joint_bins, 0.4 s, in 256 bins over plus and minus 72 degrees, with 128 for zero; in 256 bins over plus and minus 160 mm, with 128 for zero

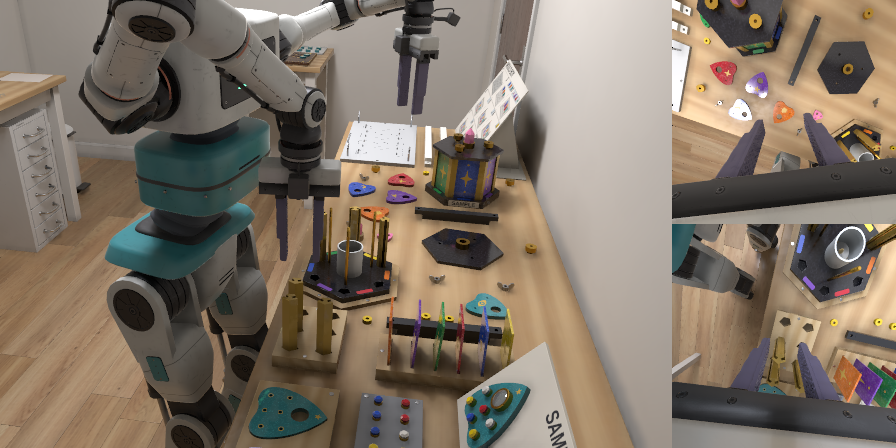R joints 134 32 -137 133 -71 52 149, 319 -154 163, 0 1 -100, 94 34 0, 44. L joints 133 80 -113 115 -74 105 -100, 350 390 287, 0 0 -100, 69 -72 0, 61. Torso joints 394. Base. Camera 691 -968 683, -31 83 -46, 93 37 4

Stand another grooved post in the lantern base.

122 143 129 129 119 137 132 87 128 128 128 128 128 128 128 121 129 128 128 128
